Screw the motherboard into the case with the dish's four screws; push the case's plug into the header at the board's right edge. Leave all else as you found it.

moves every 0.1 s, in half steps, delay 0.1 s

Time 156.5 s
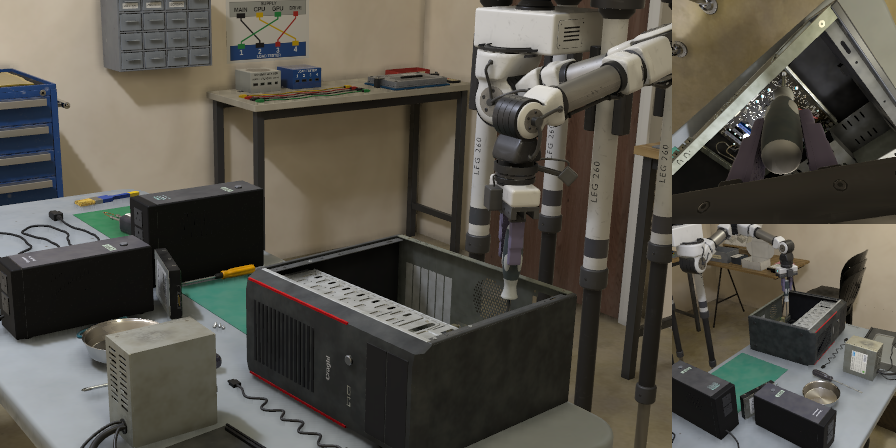C516 R571626634500600501514501401031e643545685

R501508502500548500500
R500508504499592498500
R501508506499620498500e511534496
R503508505499628498500
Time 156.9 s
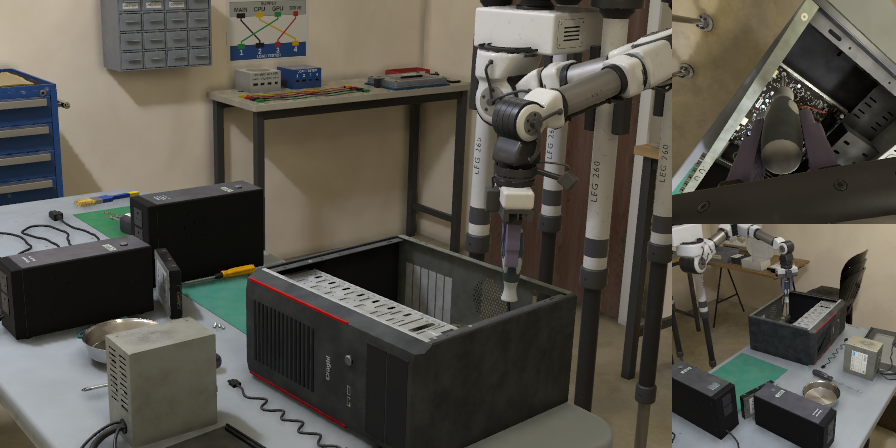C516 R571626634500600500484501401031e643547685

R505508504500628500500
R505508504502628499500
R506508503501628497500
R506508503501628497500
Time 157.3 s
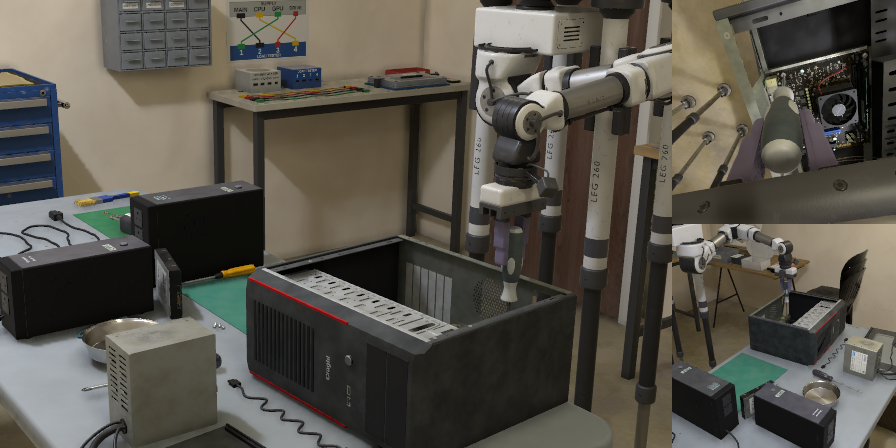C516 R571626635500600499410500457031e646554685

R507508500501628497500
R507508500499628498500
R508508498499628498500
R508508498499628498500
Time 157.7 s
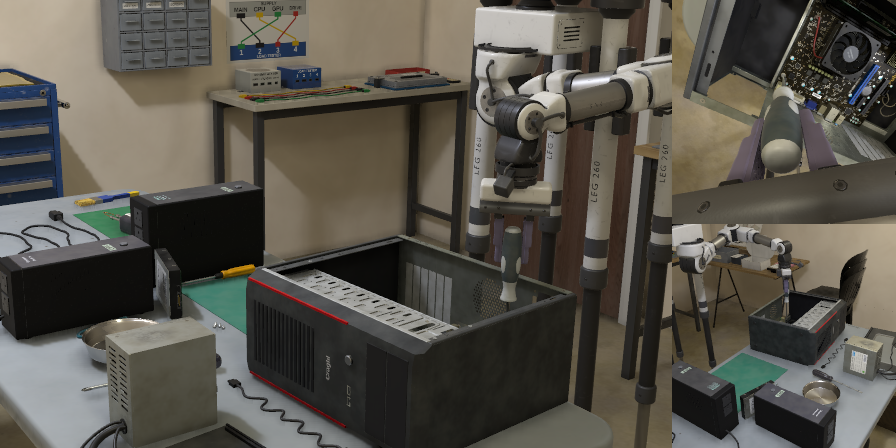C516 R572626635500600499405500532031e648557685

R507508496499628498500
R504508495498628497500
R503508494498628497500
R503508494499628498500
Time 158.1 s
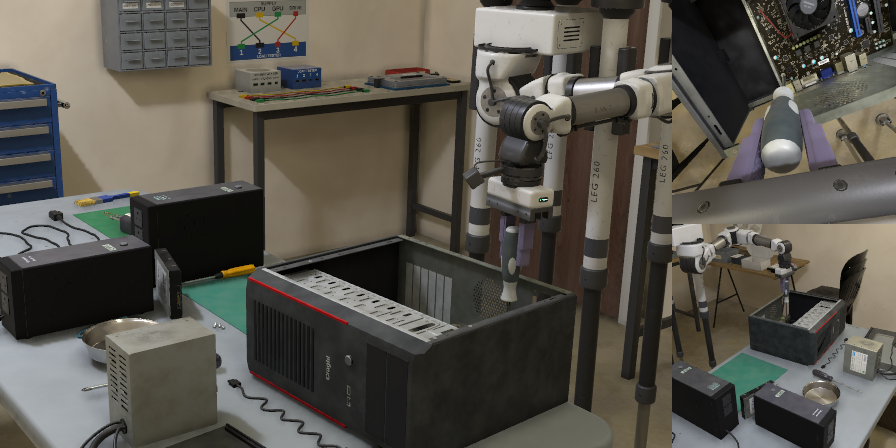C516 R573626635499600500463500593031e649561685

R503506494499628498500
R501506495497628499500
R497506495497628499500
R497506495497628499500
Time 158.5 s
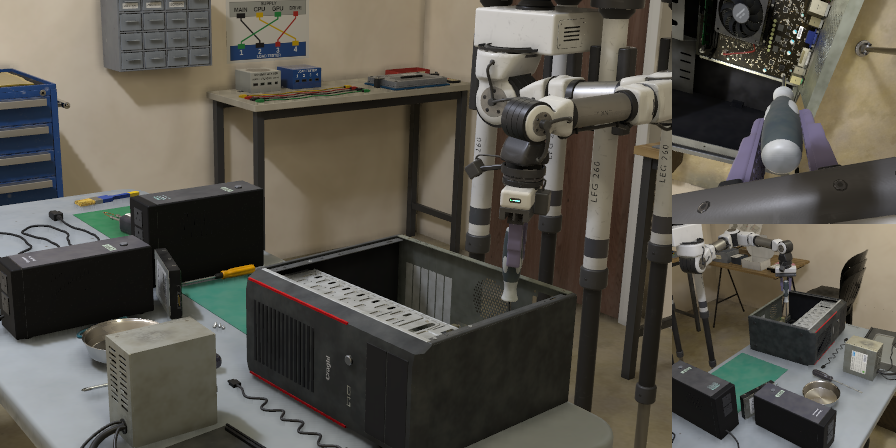C516 R573627634498600501547500588031e649564685

R495506496497628499500
R496506498498628501500
R496506498498628501500
R495506499498628501500
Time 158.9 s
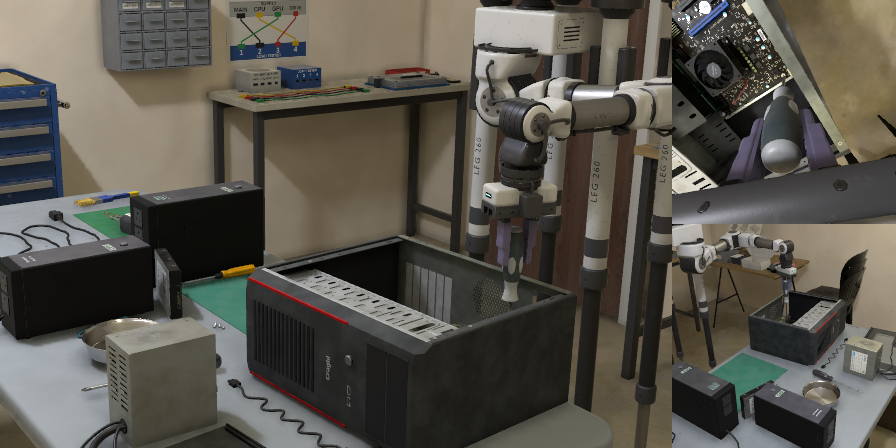C516 R572627633499600501599501511031e648567683

R493506500500628500500
R494506501500620500500
R497500502500580500500
R498494501500528500500
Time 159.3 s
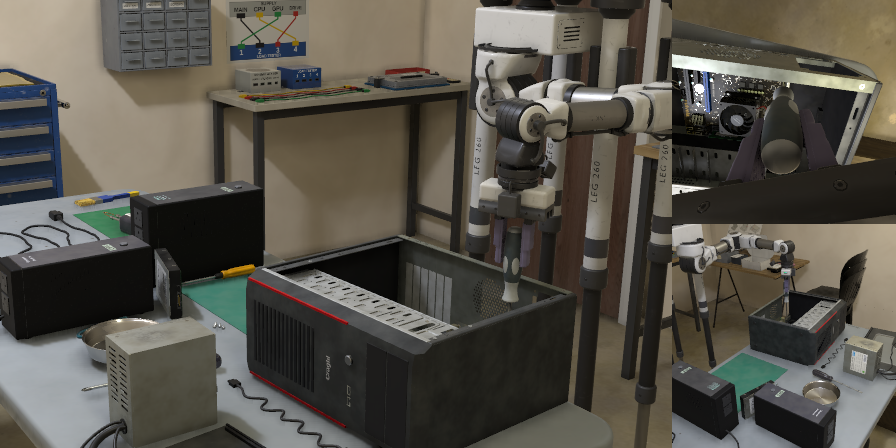C516 R571627633500600501575501434031e647569682

R500488500500460500500
R502486499500408500500
R504490500501380502500
R504496500501374502500
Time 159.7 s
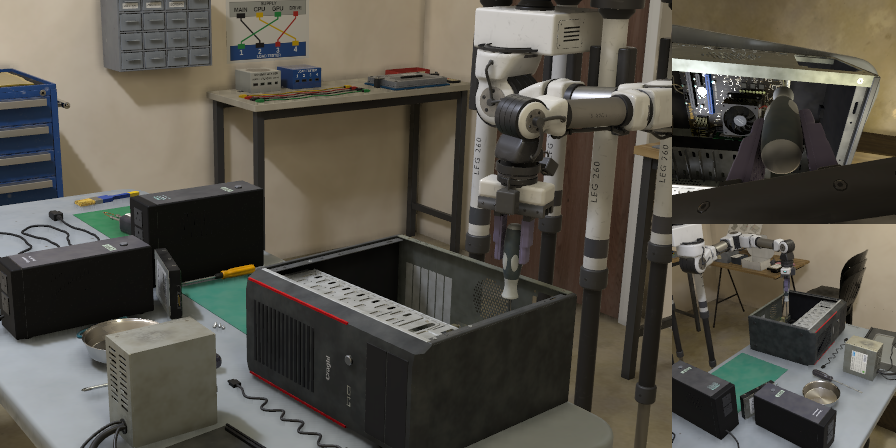C516 R571625633500600501593500463031e648566683

R504498500500374500500
R503500501500374500500e502492503
R504500502501374502500
R502500503501372502500
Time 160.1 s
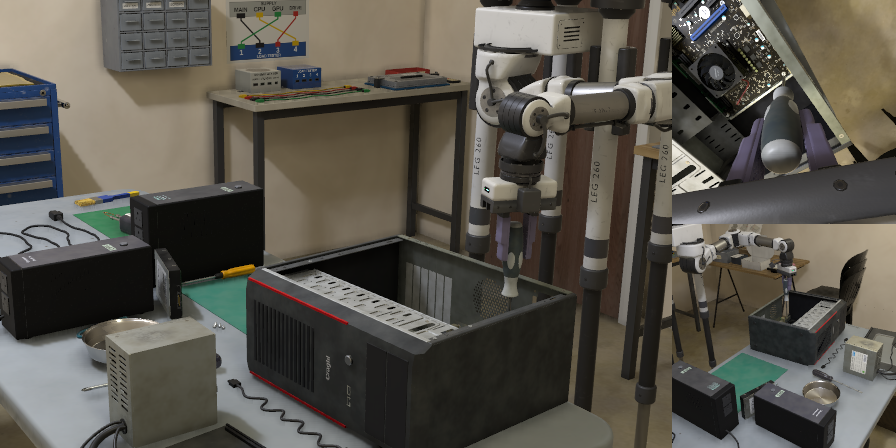C516 R572625633499600500589501546031e649564684

R502498503500372500500
R500498504500374500500
R500500504501374502500
R500500504501374502500
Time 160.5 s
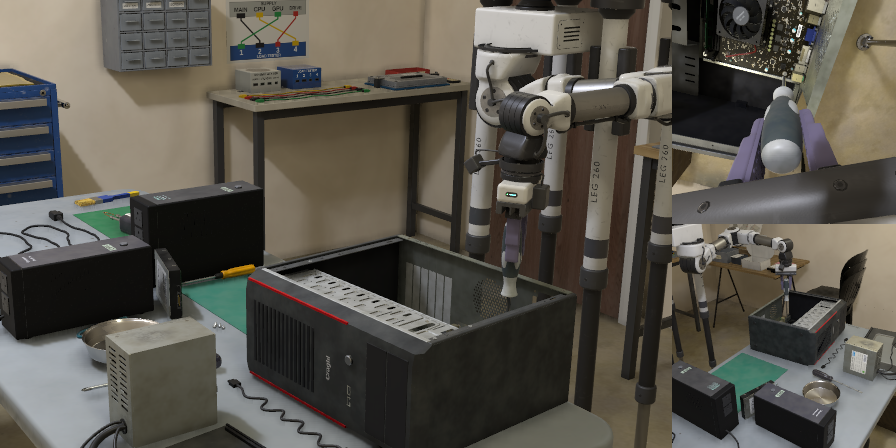C516 R572624634499600499522501598031e649560685

R499498505501374502500
R496498505500374500500
R498498504502372499500e493480500
R495500503502372499500
